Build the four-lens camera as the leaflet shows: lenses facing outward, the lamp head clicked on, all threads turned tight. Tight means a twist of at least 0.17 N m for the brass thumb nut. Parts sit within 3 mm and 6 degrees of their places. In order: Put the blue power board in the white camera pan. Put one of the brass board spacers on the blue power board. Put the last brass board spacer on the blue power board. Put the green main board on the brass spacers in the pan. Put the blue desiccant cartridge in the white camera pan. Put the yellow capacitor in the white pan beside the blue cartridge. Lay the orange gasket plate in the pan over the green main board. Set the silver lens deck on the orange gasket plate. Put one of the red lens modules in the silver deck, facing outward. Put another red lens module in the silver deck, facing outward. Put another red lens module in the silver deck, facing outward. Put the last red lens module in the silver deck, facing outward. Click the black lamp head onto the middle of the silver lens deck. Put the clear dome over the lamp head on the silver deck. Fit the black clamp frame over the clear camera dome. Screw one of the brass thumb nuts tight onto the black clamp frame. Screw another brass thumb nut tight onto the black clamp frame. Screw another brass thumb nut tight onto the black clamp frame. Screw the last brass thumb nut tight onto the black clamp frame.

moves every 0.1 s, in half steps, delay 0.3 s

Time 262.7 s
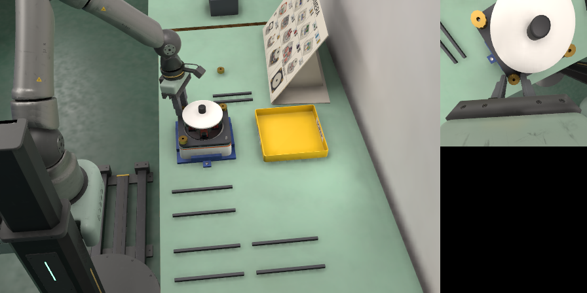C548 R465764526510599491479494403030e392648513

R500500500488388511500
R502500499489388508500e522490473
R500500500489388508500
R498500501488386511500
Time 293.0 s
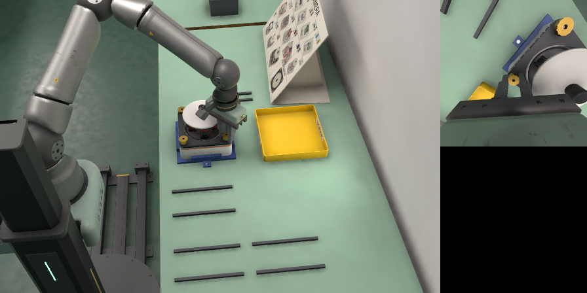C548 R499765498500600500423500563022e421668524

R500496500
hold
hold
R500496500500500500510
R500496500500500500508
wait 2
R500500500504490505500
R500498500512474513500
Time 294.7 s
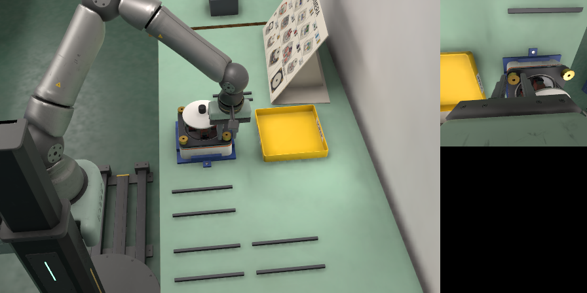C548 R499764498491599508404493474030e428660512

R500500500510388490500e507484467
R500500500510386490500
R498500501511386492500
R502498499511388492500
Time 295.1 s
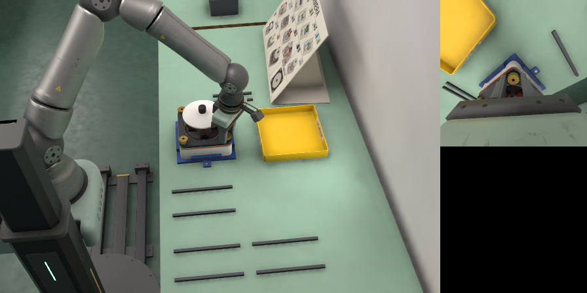C548 R499764498491599508457504410030e430654503

R502500499510388490500
R500500500510388490500
R500500500510386490500
R500500500510386490500
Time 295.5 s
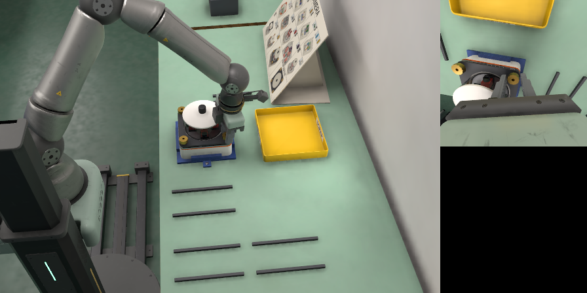C548 R499764498491599509541512410030e432651495

R498500501511388492500
R500500500511388492500e508494474
R500500500510388490500
R498500501510388490500
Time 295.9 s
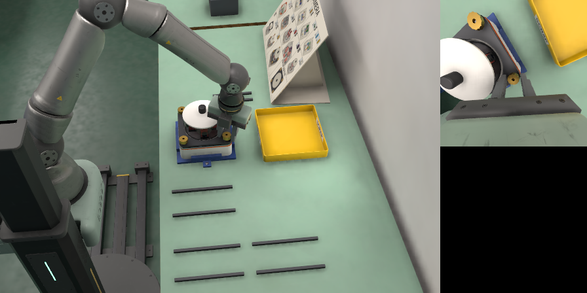C548 R499764498491599508596511474030e434648487

R500500500511386492500
R502500499511386492500
R500500500509388488500
R500500500506388485500
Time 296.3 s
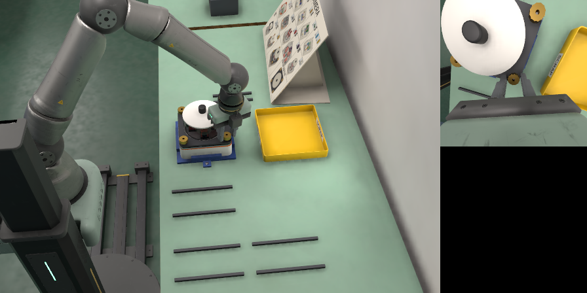C548 R499764498491599508582503557030e436647480

R500502500499406486500e499494476
R502504499491438484500e494494482
R500502500489468486470
Re495496496
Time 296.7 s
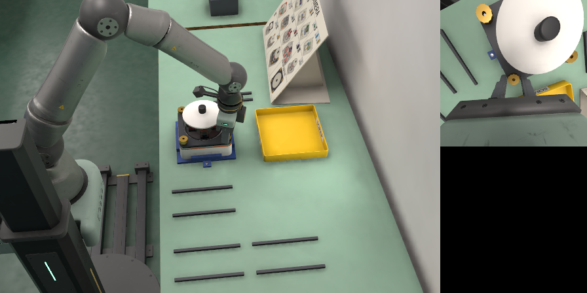C548 R499764498493600506512495599030e438646474

R501500502
hold
R501500502500526500500
R500500500502570499500
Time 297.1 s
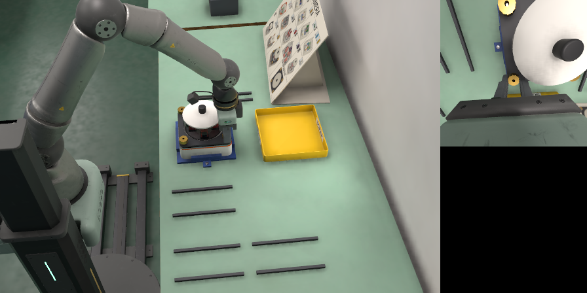C548 R499764498500600500490500599022e437645471

R500500500502600499500
R500500500500610500500
R500500500500612500500
R500500500502612499500
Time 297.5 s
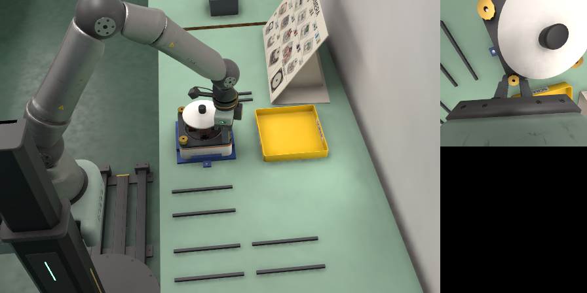C548 R499764498500600500524500597022e436645473

R500500500502610499500
R500500500502610499500
R500500500502610499500
R500500500500610500500
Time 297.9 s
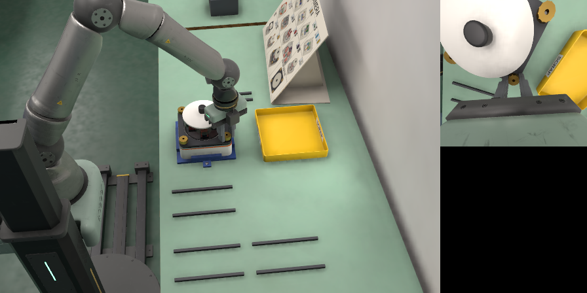C548 R499764498500600500589500546022e434645479

R500500500500610500500
R500500500502612499500
R500500500500612500500e487508540
R500500500500610500500
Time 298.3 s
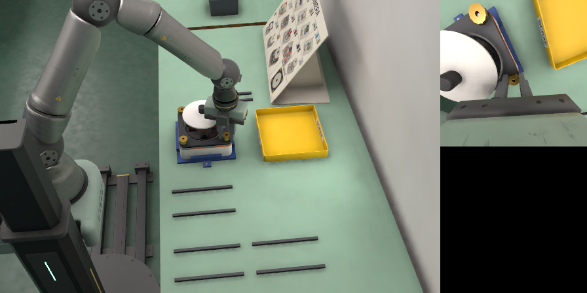C548 R499764498500600500593500464022e432646486

R500500500500610500500
R500500500500610500500
R500500500500610500500
R500500500502610499500
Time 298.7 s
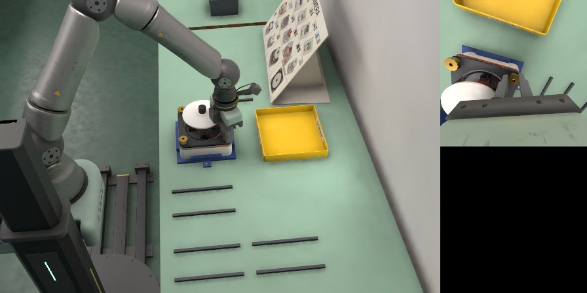C548 R499765498500600500535500406022e429648494

R500500500502610499500
R500500500502610499500
R500500500502610499500e487524545
R500500500502612499500
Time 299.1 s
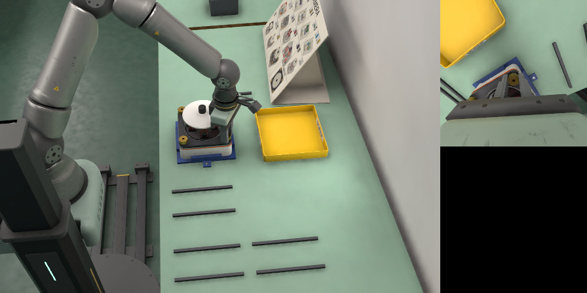C548 R499765498500600500453500412022e427651502

R500500500500612500500
R500500500500610500500
R500498500500610500500
R500498500500610500500
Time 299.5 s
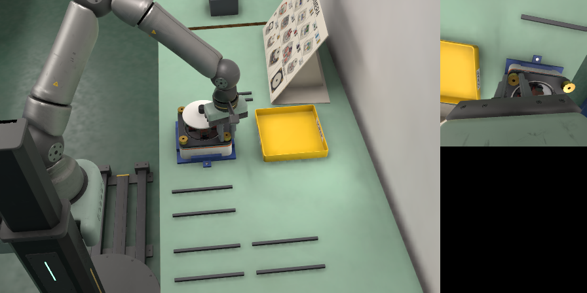C548 R499765498500600500403500477022e424656511

R500498500499584498500
R500498500499540498500
hold
hold
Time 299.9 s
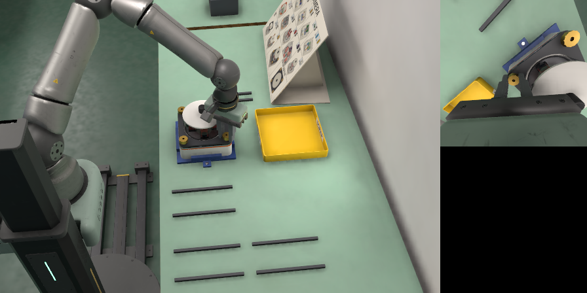C548 R499765498500600500417500555022e422663519

R500498500500500500510
R500498500500500500508
hold
R500500500
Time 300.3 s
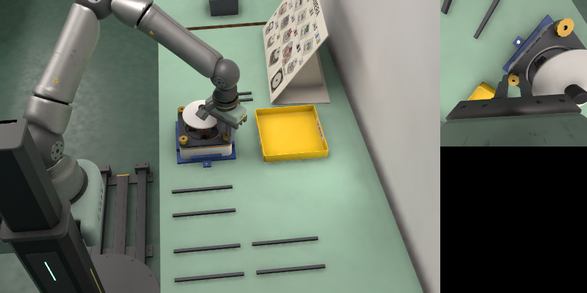C548 R499765498500600500422500563022e422664521

R500500500500498500500
R500500500509484508500
R498498501516464515500
R502498499516432511500
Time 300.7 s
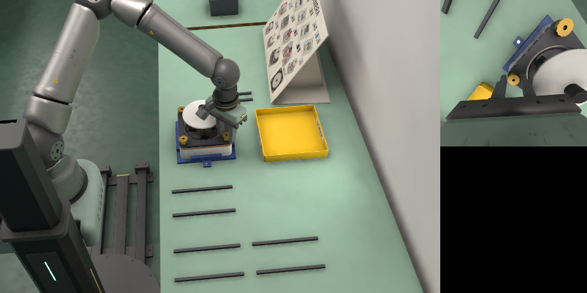C548 R499764498500600500422500563030e422664521

R498498501513406500500e519480463
R500498500511396494500
R499500498511394492500
R500500500510394490500
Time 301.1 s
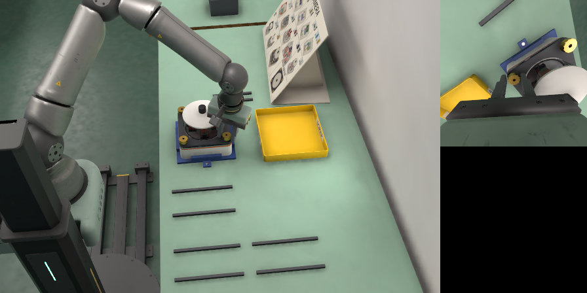C548 R499764498491599508405489528030e428662514

R500500500510394490500
R500500500508394491500
R500500500510394493500
R500500500511394492500
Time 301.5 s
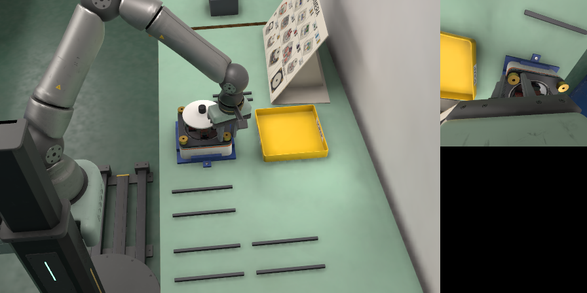C548 R499764498491599508414496450030e430656506

R500500500510394490500e507486470
R500500500510394490500
R500500500508394491500
R500500497506394488500
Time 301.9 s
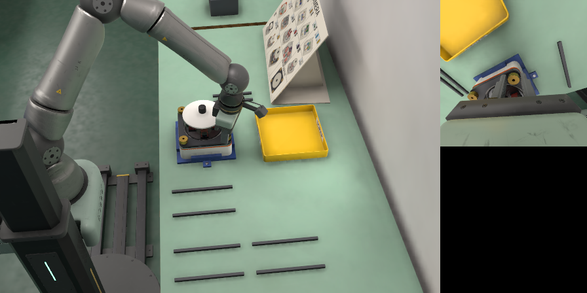C548 R499764498491599509477506403030e432652498

R500500500502398486500
R500502500494424485500
R500504500488456484470
R501502502492480489500
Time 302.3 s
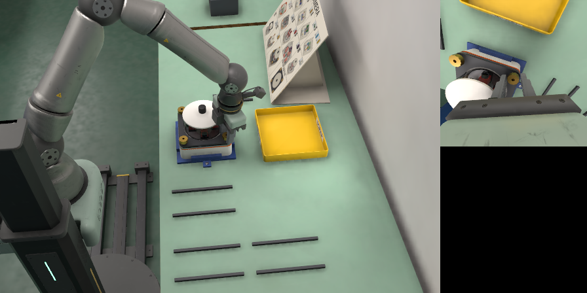C548 R499764498493599507555510417030e433649491

R502500499
hold
R502500499499508498500
R502500499500546500500
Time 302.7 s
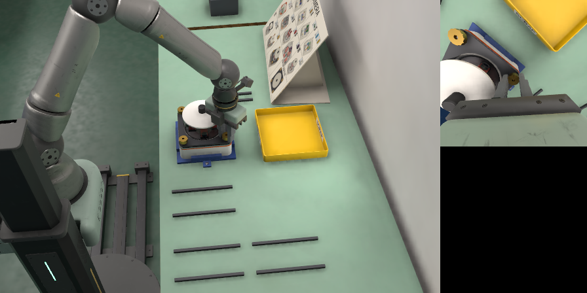C548 R499765498500600500578500437022e430647491

R502500499500588500500
R502500499500606500500
R502500499500608500500e487516542
R502500499500608500500
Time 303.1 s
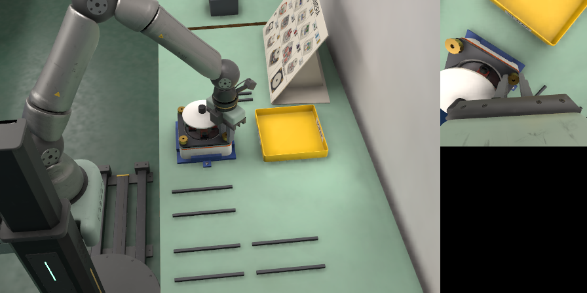C548 R499765498500600500561500421022e430647492

R500500500500608500500
R502500499500608500500
R502500499500608500500
R502500499500608500500
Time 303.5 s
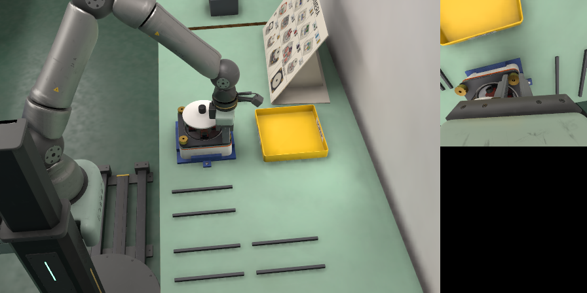C548 R499765498500600500484500401022e427651500

R502500499500606500500
R502500499500606500500
R502500499500606500500e489530541
R502500499500596500500
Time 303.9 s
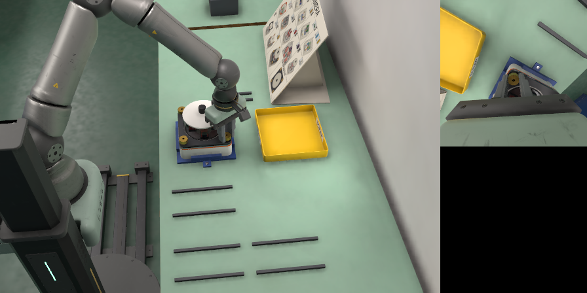C548 R499765498500600500417500445022e425655508

R502500499500582500500
R502500499500574500500
R500500500500564500500
R500500500499538498500
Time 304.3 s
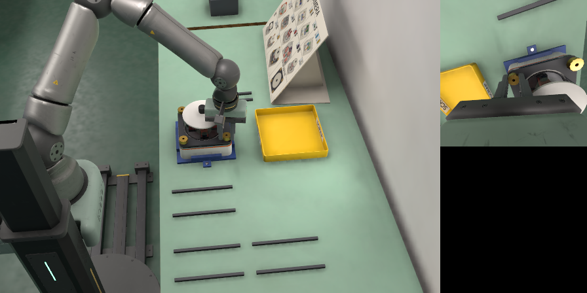C548 R499765498500600500401500517022e423661516

R500500500499514498500
hold
hold
hold
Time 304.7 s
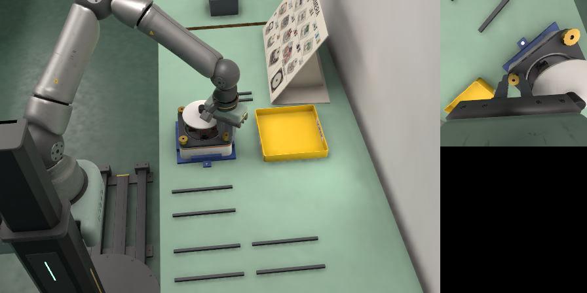C548 R499765498500600500414500550022e422664521

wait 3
R502502499500504500510
R502502499500504500508
hold
R498500501
R500498500501500502500
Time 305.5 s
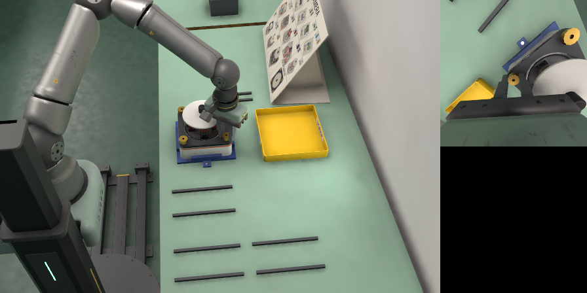C548 R499765498500600500414500551033e422665521

R500496500506500505500
R500494500511500512500
R500492500512500513500
R498494501508500511500
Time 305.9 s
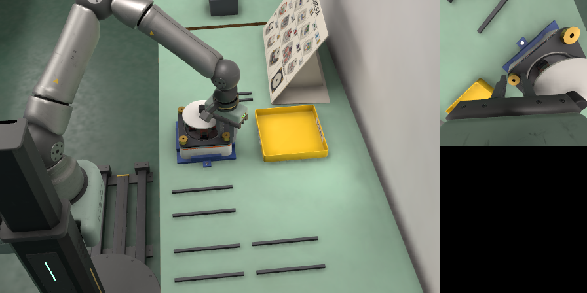C548 R499765498500600500415500552030e422665521

hold
R500500500501500502500
hold
hold
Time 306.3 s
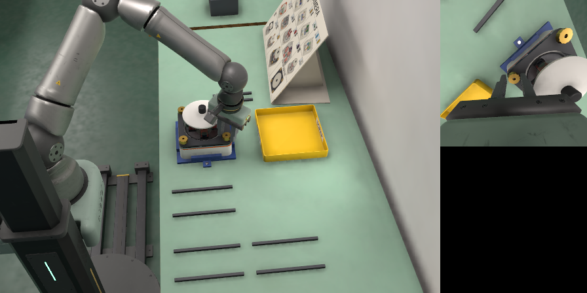C548 R499763498491599508415489552030e427664517

R502484499
R503464498e490488497
R504446495e485482494
R505436496499500498500e480476490
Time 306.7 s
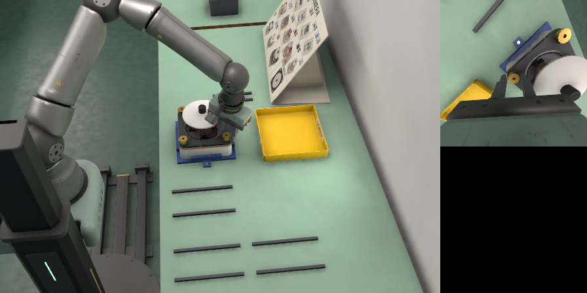C548 R499763498491599508415488552030e427664516

R498424497496500495500e464470489
R487418500492500493530
R477422500491500492500
R474432499491500492500
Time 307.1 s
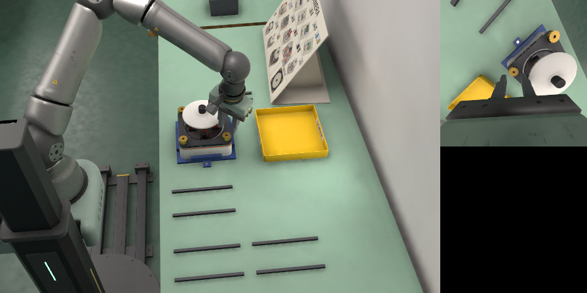C548 R500752497491599508415488552030e424660515

R472446499492500493500
R474458499495500494500
R484476499
hold
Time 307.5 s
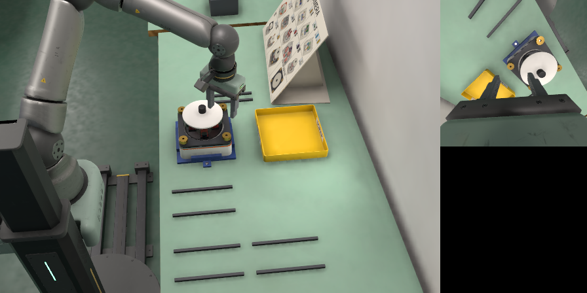C548 R495736497498600502415497552060e412652513

hold
hold
hold
hold
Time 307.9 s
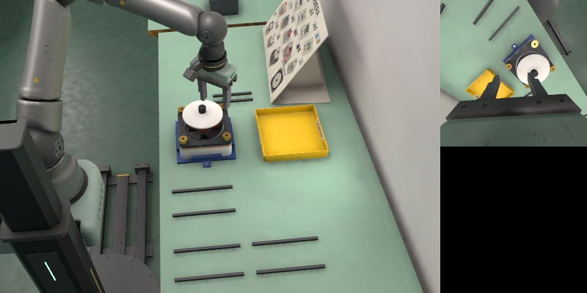C548 R492730497501600500415500552060e405649511

hold
hold
hold
hold
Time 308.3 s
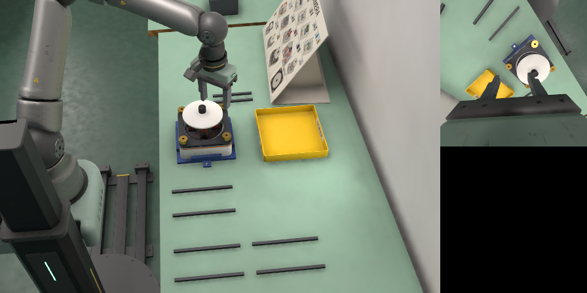C548 R492730497500600500415500552060e405649511

hold
hold
hold
hold
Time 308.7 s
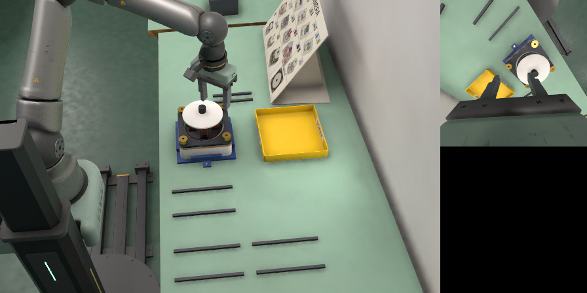C548 R492730497500600500415500552060e405649511

done
